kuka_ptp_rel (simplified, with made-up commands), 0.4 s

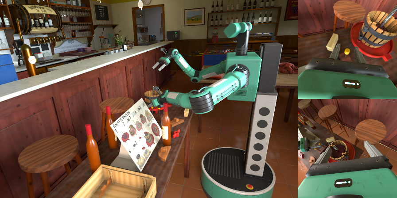R joints 62 21 -31 99 -124 83 5, 710 -71 339, 57 58 -58, 71 -71 -1, 110. L joints 80 67 -97 116 -145 28 52, 645 256 128, 74 -41 -53, -49 -87 -1, 46. Torso joints 559. Base. Camera 159 1475 665, 36 -87 -35, -93 -36 -6

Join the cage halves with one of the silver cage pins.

R: PTP_REL {A1 0.00, A2 -0.01, A3 -0.01, A4 -0.07, A5 0.01, A6 -0.03, A7 -0.04}
L: PTP_REL {A1 -0.66, A2 -0.15, A3 0.19, A4 -0.26, A5 -0.68, A6 -0.23, A7 0.38}
